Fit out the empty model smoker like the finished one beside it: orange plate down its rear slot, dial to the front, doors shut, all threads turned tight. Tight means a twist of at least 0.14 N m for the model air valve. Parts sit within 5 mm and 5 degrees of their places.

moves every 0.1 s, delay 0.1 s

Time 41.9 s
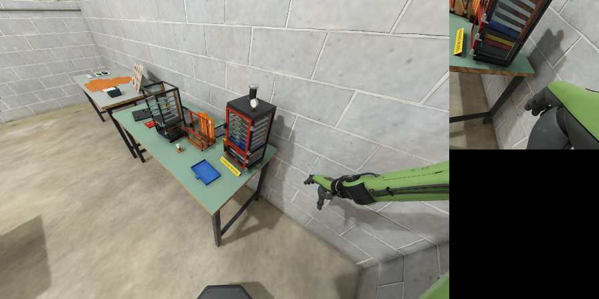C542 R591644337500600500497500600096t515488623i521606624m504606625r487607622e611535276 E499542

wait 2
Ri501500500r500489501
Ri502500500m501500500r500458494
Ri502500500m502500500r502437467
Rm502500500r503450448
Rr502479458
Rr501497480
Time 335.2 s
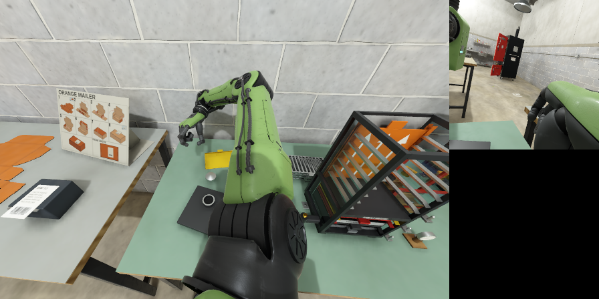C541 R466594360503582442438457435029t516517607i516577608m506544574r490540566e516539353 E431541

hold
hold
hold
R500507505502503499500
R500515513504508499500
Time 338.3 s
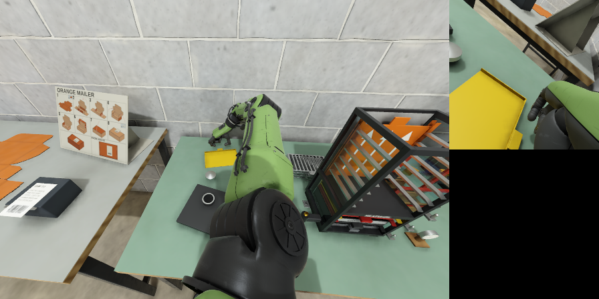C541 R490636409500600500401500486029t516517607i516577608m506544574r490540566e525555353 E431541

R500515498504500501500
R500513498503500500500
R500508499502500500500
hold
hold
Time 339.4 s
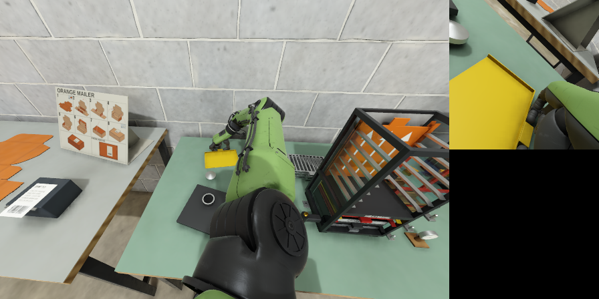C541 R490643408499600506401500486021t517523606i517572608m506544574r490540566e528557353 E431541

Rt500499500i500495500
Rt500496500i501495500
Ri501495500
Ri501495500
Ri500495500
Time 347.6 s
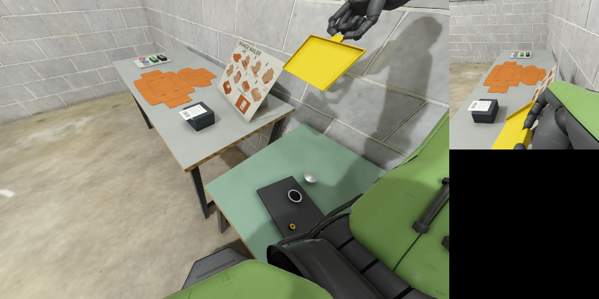C549 R572526373449582476457500591015t519524608i517564610m507544566r490538559e588506298 E480549

hold
hold
hold
hold
R500498500
R500493499
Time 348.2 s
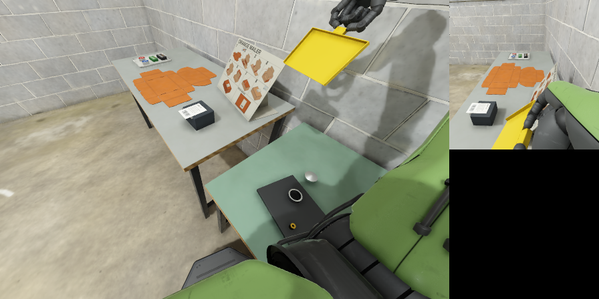C549 R571524373449582476458500591015t519524608i517564610m507544566r490538559e587505297 E480549

R499486499e500487500
R499479499e500481499
R499472500e499474500
R500470500e499474500
R500471500e499475500
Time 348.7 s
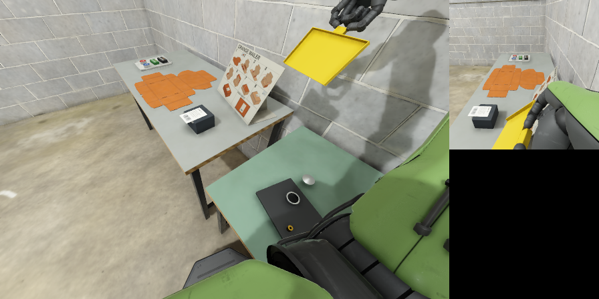C549 R571523372449582476458500591015t519524608i517564610m507544566r490538559e587505297 E480549

R500475500e500476500
R500476501e500477500
R500476501e500477500
R499475500e500476500
R499475500e500476499
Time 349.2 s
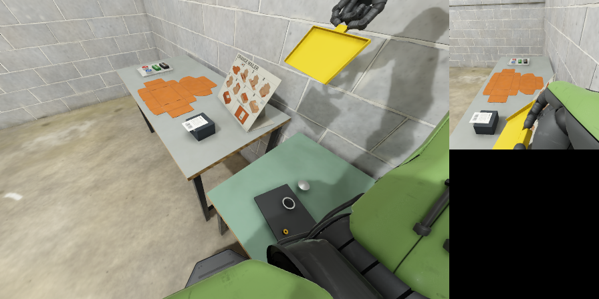C549 R572522373449583477459500591015t519524608i517564610m507544566r490538559e587504297 E480549

R500475500e500477500
R500479500e501478500
R500487500e502484500
R500495500
R500499500
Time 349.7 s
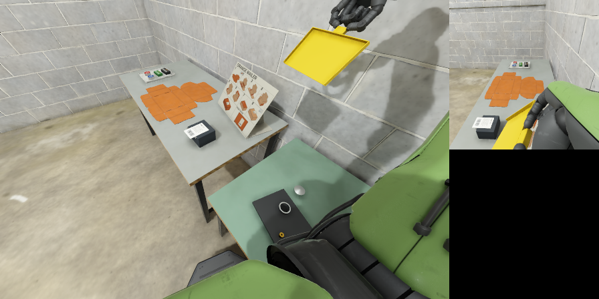C549 R571524373449583476458500591015t519524608i517564610m507544566r490538559e587505297 E480549

hold
hold
hold
B500500498
B500500495
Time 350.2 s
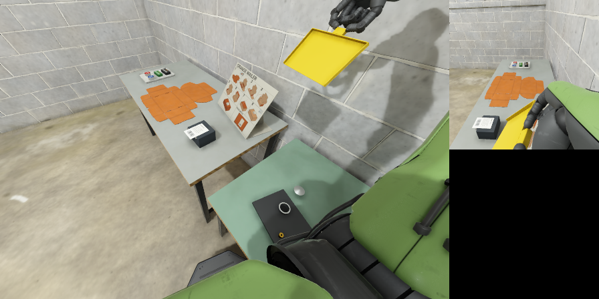C549 R571524373449582476458500591015t519524608i517564610m507544566r490538559e587505297 E480549

B500500489
B500500482
B500500476
R501499499 B500500470
R501499499 B500500465
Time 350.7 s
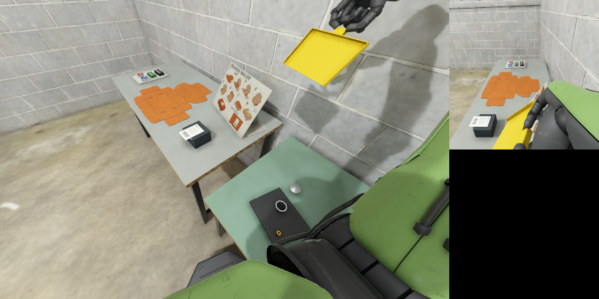C549 R571524373449582476458500591015t519524608i517564610m507544566r490538559e587505297 E480549

B500500459
B500500454
B500500449
R501499499 B500500445
B500500440
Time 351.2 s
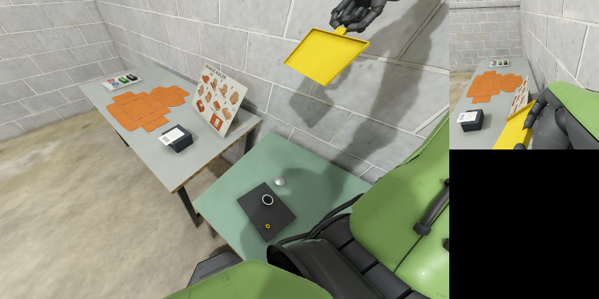C549 R572524373449582476458500591015t519524608i517564610m507544566r490538559e587505297 E480549

B500500436
B500500431
B500500427
R500499499 B500500424
B500500421
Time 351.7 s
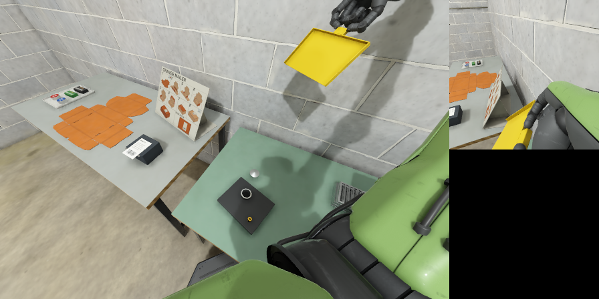C549 R572524373449582476458500591015t519524608i517564610m507544566r490538559e587505297 E480549

B500500418
B500500415
R500499499 B500500413
B500500412
B500500410
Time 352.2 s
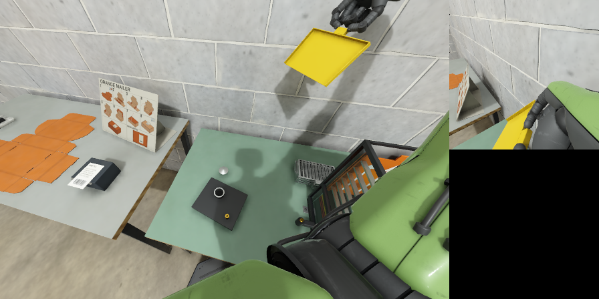C549 R572524372449582476458500591015t519524608i517564610m507544566r490538559e587505297 E480549

B500500409
B500500408
B500500408
B500500408
B500500408
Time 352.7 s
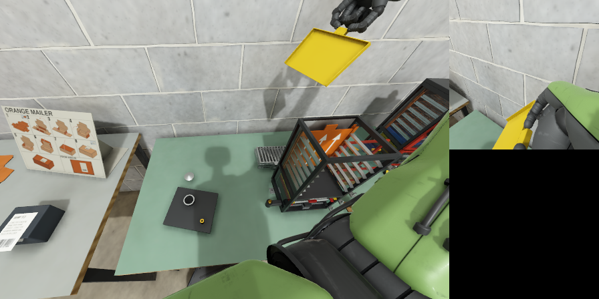C549 R572524372449582476458500591015t519524608i517564610m507544566r490538559e587505297 E480549

B500500409
B500500411
B500500413
B500500415
B500500417
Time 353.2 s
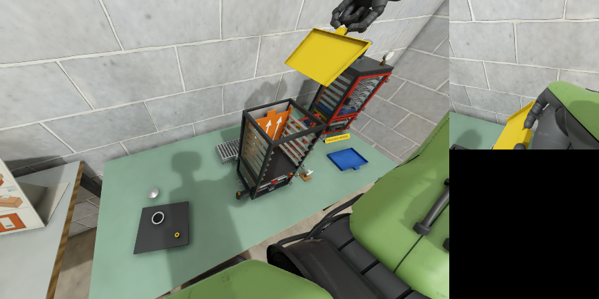C549 R572524372448582476458500591015t519524608i517564610m507544566r490538559e587505297 E480549

B500500420
B500500424
B500500427
B500500431
B500500435
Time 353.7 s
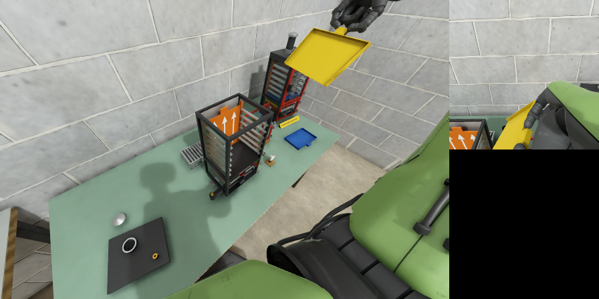C549 R572524372449582476458500591015t519524608i517564610m507544566r490538559e587505297 E480549

B500500440
R498499500 B500500444
B500500449
B500500453
B500500459
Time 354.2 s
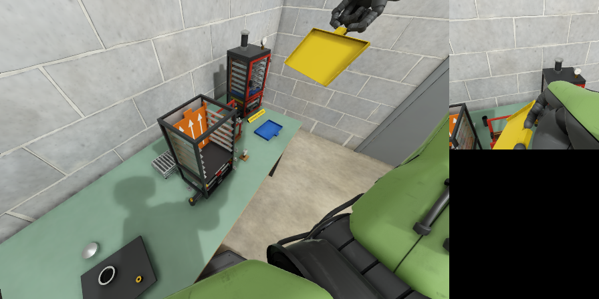C549 R572524373449582476458500591015t519524608i517564610m507544566r490538559e587505297 E480549

R499500500 B500500464
B500500470
B500500476
B500500482
R498499500 B500500488
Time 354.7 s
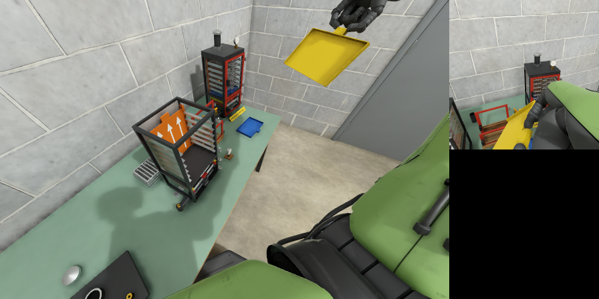C549 R572524373449582476458500591015t519524608i517564610m507544566r490538559e587505297 E480549

B500500494
hold
hold
B499500500
B490500503
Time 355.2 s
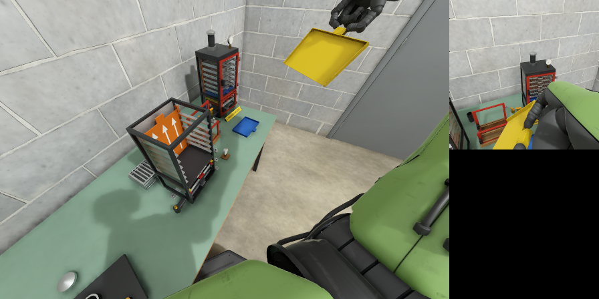C549 R572524373449582476458500591015t519524608i517564610m507544566r490538559e587505297 E480549

B476500507
B459500513
B448499516
B441499518
B441499518
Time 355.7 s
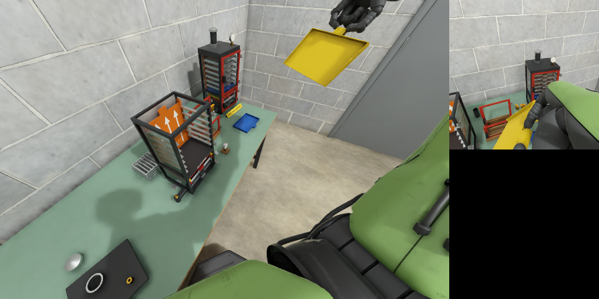C549 R572524373449582476458500591015t519524608i517564610m507544566r490538559e587505297 E480549

B447499515
B459499513
B474500507
hold
hold
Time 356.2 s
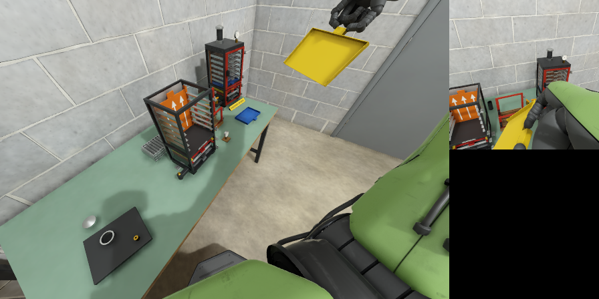C548 R571523373449583477458500591015t519524608i517564610m507544566r490538559e587505298 E480549

hold
hold
hold
R503509503501502502500
R506522512502504503500
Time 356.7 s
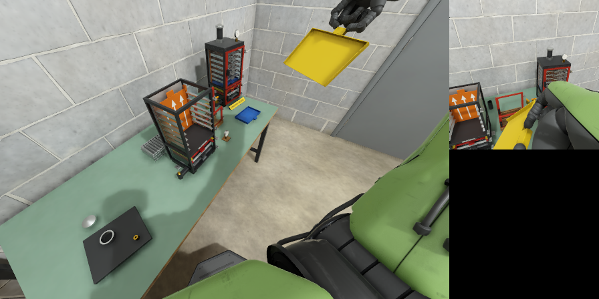C549 R572524373449582476458500591015t519524608i517564610m507544566r490538559e587505297 E480549

R510537520504506505500
R512544522505507505500
R512550521505508506500
R510551520505509506500
R509553518505510505500
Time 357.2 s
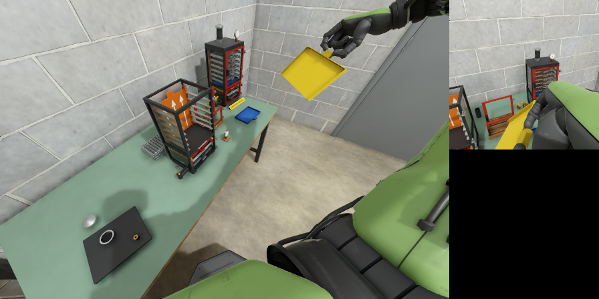C549 R576542382440579487468491594015t519524608i517564610m507544566r490538559e594514297 E480549

R508554517504511505500
R507555514504511505500
R506555511504511504500
R505556508503512503500
R503557505503513503500
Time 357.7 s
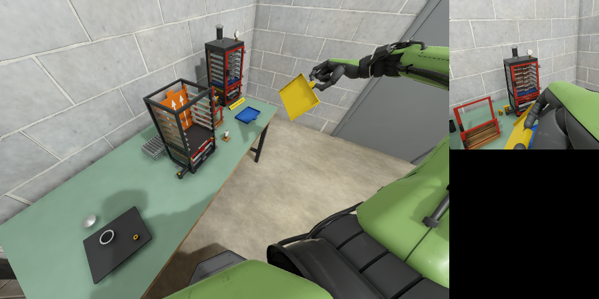C549 R579570390433574505487482598015t519524608i517564610m507544566r490538559e604530294 E480549

R501557502502513503500
R499557499502513503500
R497557496501514502500
R496556493500515501500
R495555489499515501500
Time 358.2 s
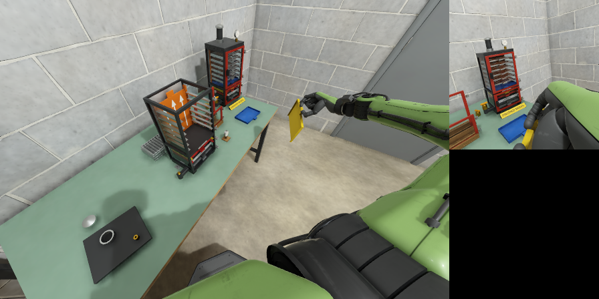C549 R580599391432570523511479597015t519524608i517564610m507544566r490538559e611548289 E480549

R493555485499515500500
R490553481498515500500
R489551477496515500500
R487549473495516499500
R486546470494516499500
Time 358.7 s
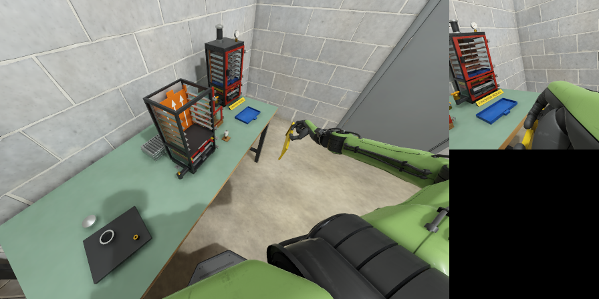C549 R576627384439570538536482591015t519524608i517564610m507544566r490538559e613568280 E480549

R484542466493516499500
R483539462492515498500
R482535459491514498500
R480530457490514498500
R474520459491511499500
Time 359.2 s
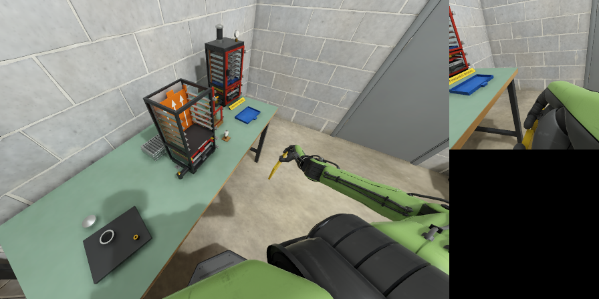C549 R568649367452576543560492580015t519524608i517564610m507544566r490538559e611587267 E480549

R467508464493508500500
R461491478497502501500
R456477490502496502500
R455467497505493503500
R456464497506493503500
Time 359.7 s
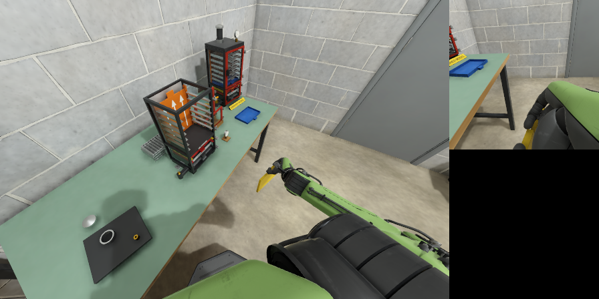C549 R551650353456580542567498574015t519524608i517564610m507544566r490538559e603604258 E480549

R458464497506493503500
R458468498506494503500
R458486504504494502500
R457504510501495502500
R453514513500494503500
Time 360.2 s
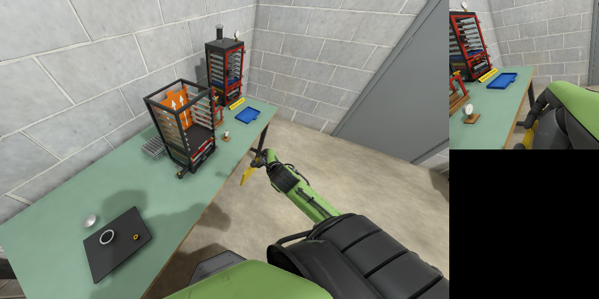C549 R529635353448573544559493581015t519524608i517563610m507544566r490538559e588619257 E480549

R449512512500493503500
R446507510500492503500
R448502508501492503500
R458500505501493502500
R471499502500495501500
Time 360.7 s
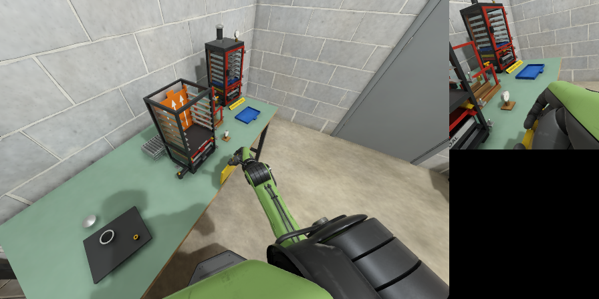C549 R504639358439570537549496587015t519524608i517563610m507544566r490538559e552636257 E480549

R484498501500497501500
R493499500
hold
R499500499
hold
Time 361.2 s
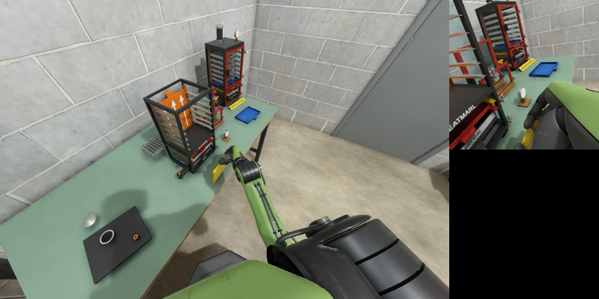C549 R495639359437569534544496589015t519524608i517563610m507544566r490538559e543637258 E480549

hold
R493501505502500502500
R486502511503499505500
R481502514504499506500
R480502514504500506500
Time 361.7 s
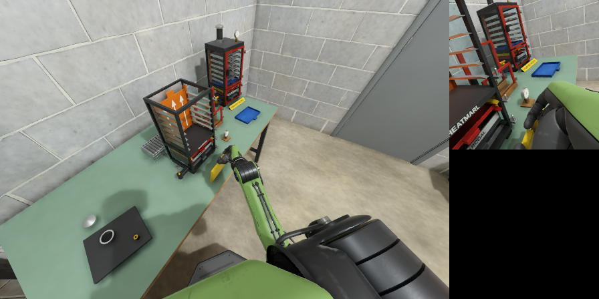C549 R492639361434567536544496590015t519524608i517563610m507544566r490538559e540637258 E480549

R479502514505500507500
R479502513505500507500
R478501512505499507500
R479501511504499506500
R483501508503500505500
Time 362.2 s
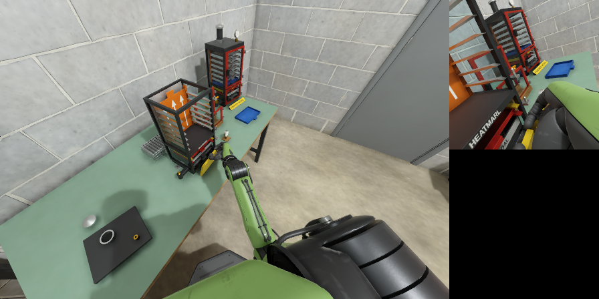C549 R481640368427556540544494590015t519524608i517563610m507544566r490538559e531637260 E480549

R491501503
R504502495499500498500
R516505490497500494500
R522507487496500493500
R516505491497500495500
